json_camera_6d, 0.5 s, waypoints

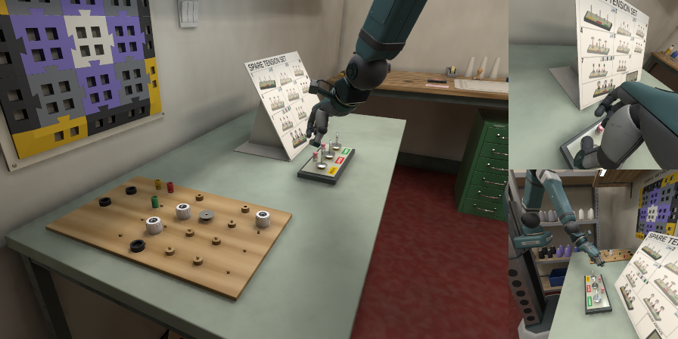R 139 -67 816, -31 86 40, -1 -42 91, 23, tips 17 21 107, 17 74 108, 6 44 74. Base. Camera 375, 0 -91 -42
{"arm": {"position": [0.139, -0.067, 0.816], "rotation": [-0.950, -0.278, -0.143, -0.013, -0.423, 0.906], "gripper": 0.023, "thumb": [0.017, 0.021, 0.107], "index": [0.017, 0.074, 0.108], "middle": [0.006, 0.044, 0.074]}, "base": [0.000, 0.000, 0.000]}

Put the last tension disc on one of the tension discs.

{"arm": {"position": [-0.006, -0.003, 0.692], "rotation": [-0.875, -0.098, -0.474, -0.405, -0.388, 0.828], "gripper": 0.023, "thumb": [0.016, 0.020, 0.107], "index": [0.017, 0.073, 0.108], "middle": [0.006, 0.044, 0.074]}, "base": [0.000, 0.000, 0.000]}
